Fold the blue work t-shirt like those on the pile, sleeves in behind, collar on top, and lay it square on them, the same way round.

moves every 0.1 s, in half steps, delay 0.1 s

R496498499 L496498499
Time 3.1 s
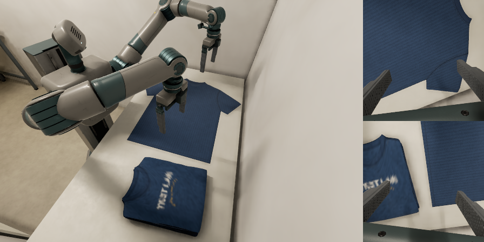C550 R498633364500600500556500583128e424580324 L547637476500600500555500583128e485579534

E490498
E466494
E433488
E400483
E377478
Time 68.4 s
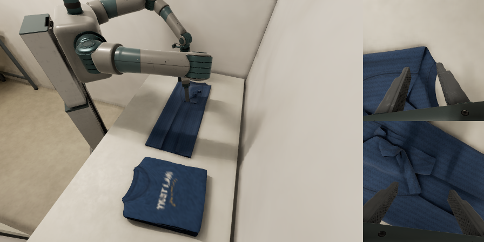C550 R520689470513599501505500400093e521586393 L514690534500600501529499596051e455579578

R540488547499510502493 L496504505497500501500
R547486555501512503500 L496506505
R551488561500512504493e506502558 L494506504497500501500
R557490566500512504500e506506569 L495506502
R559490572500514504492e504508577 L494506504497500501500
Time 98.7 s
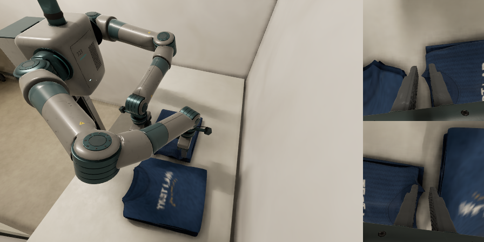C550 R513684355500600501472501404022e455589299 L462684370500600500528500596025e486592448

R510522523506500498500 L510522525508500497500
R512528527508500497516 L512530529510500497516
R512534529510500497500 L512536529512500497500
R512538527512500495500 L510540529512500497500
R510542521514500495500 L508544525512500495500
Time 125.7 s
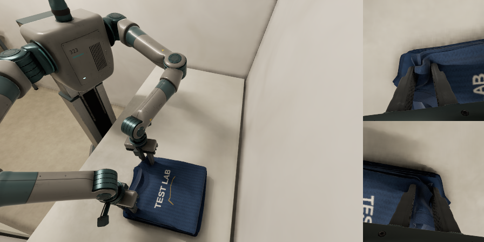C550 R457690293509600498403509521040e372589286 L469690345509600499597491479040e499603421

R489494505501500509510 L489494505501500509511
R489496505503500508500 L489496505503500508500
R489496505503500508510 L489496505503500508510
R487496506502500506500e511494502 L487498506502500506500
R487496506500500504504 L487498506500500504504
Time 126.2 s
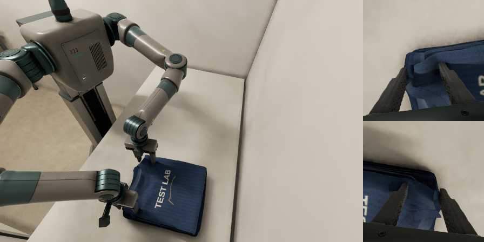C550 R455690293503600500402503521060e374589287 L467689346502600500598498479061e500604422

R487496506 L487498506500500504500
R487496506499500503500 L487496506
hold
hold
hold
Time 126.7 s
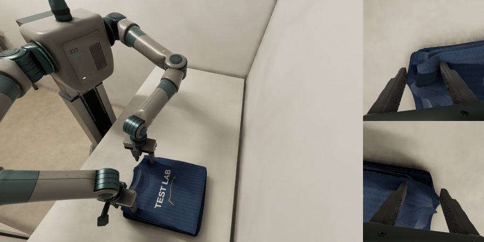C550 R453689294501600500402501521064e374587287 L465689346500600501598500479065e500605422

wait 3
L498504501
R497496502 L499508503
R491496504 L499508503
R483496506
R477498508
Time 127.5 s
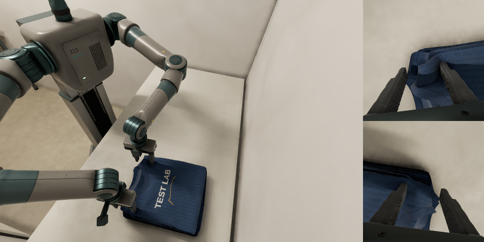C550 R452689294501600500402500521064e374587287 L465690346500600501598500479065e499606422

R474498507
R474500507
R474500507
R475500509
R474500507
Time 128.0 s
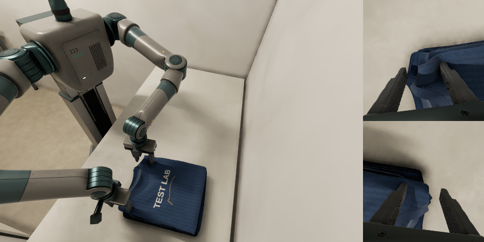C550 R447689295501600500402501521064e369587286 L465690346500600501598500479065e499606422

R474500507
R477500508
R483502506
R489506505
R495508503
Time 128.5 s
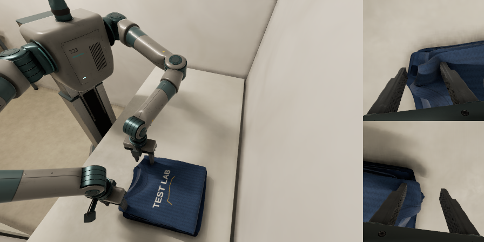C550 R443690296501600500402501521064e365587285 L465690346500600501598500479065e499606422

R498510504
L499494503
L497488502
L489488505
L478494507
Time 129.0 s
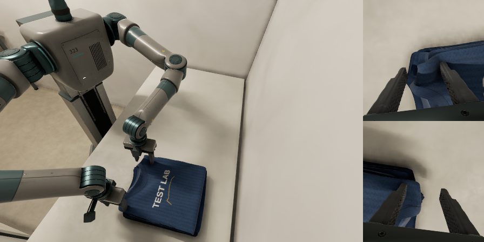C550 R442690296502600500402502521064e364588285 L464689346500600501598500479065e499605422

L472498508
L468498509e493500493
L468498509e492498491
L468500509e492498491
L468500509
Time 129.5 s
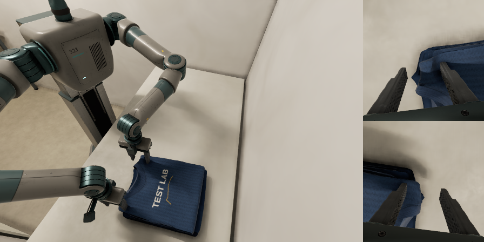C550 R442690296502600500402502521064e364588285 L459689348500600501598500479065e499605421

L468502509
L468500509
L468500509
L470498510
L472496508
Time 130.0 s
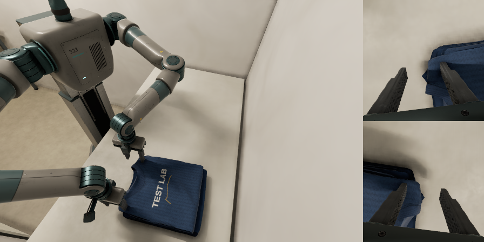C550 R442690296502600500402502521064e364588285 L452689349500600501598500479065e497605419

L474488507
L477482508
L484484505
L491490504
hold
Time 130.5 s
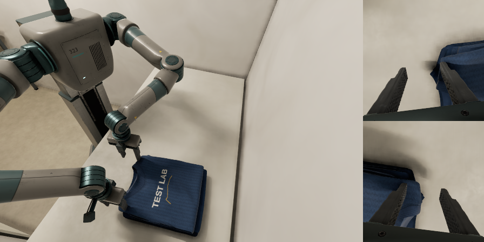C550 R442690296502600500402502521064e364588285 L448687350500600501598500479065e496604418

hold
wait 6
R497496502 L500492500
R497486502 L500484500
R498476504 L501476502
R499468503 L499470503
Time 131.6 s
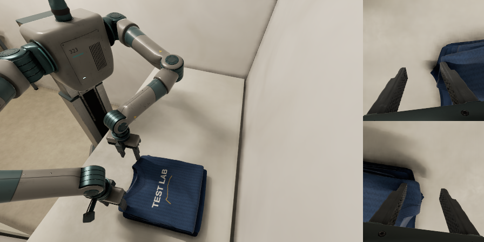C550 R442689296501600500402501521064e364588285 L447686350500600501598500479065e496604417

R499460503 L499466503
R499454503 L499462503
R499452503e501474502 L500460504
R499450503e501478502 L500456504
R501448502e501476502 L504450509
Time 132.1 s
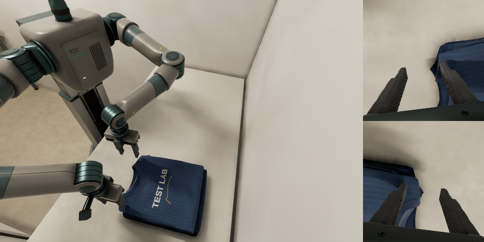C550 R442681296501600500402501521064e363584285 L447678350500600501598500479065e497600418

R500446504500500500509 L510444520500500500509
R500444504 L517436534
R502442506500500500516 L526432548500500500509
R503440505e501490502 L536430560e543452551
R504440507500500500509e502478503 L542430573500500500509
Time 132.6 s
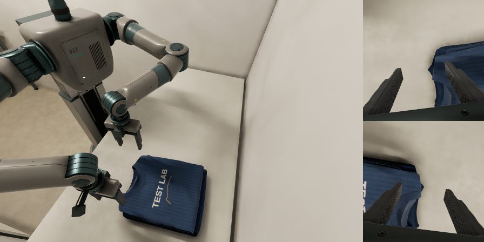C550 R443670296501600500402501521082e361579285 L451666355500600500598500479083e501592422

R503442505 L548432578
R504442507500500500510 L549438583500500500509
R503446508 L549446583
R504448507501500502509 L546454582503500501509
R504450507 L545462581503500501500
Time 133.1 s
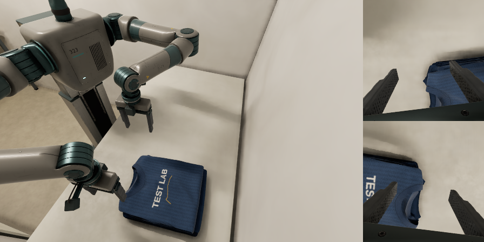C550 R443658297501600500402501521110e360574286 L461653371500600499598500479110e512583437

R506452506498500501509 L544466579503500501509
R504456507 L545468581
R506456506500500500509 L544470583500500500509
R504460507500500500500 L544474583e528482587
R506462506e508480505 L542478580
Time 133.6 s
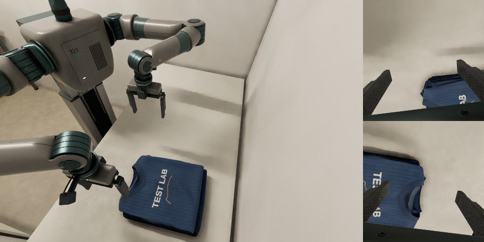C550 R445649298500600500402500521128e360571287 L471646388500600500598500479128e520579454

R506466506 L540482577
R505468504 L538484573
R504474507 L535488568
R504476507 L534490564
R504478507 L530492557
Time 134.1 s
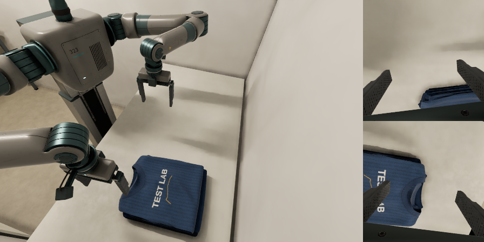C550 R446643298500600500402500521128e361567288 L479643403500600500598500479128e525577473

R503482505 L525494550
R502486503 L516496535
L507498519
L503500508502500499500
L499500503
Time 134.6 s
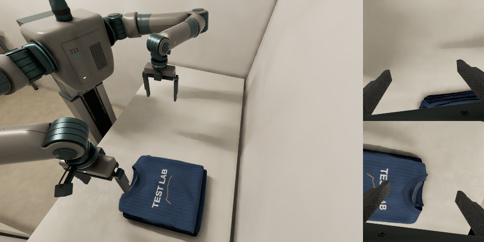C550 R447640299500600500402500521128e362566288 L483642410500600500598500479128e526577483

hold
hold
hold
hold
hold
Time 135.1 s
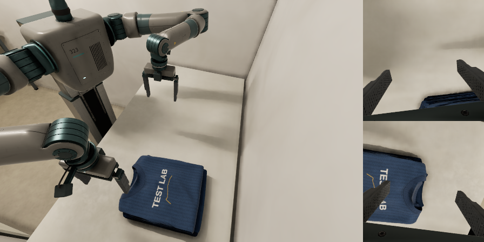C550 R447640299500600500402500521128e362566288 L483642410500600501598500479128e526577483

hold
hold
hold
hold
hold
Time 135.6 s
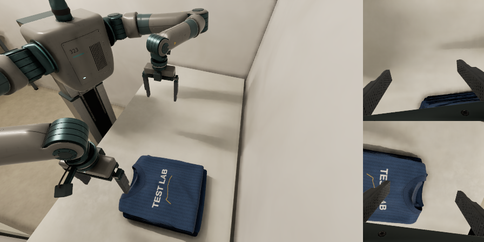C550 R447640299500600500402500521128e362566288 L483642410500600501598500479128e526577483

done
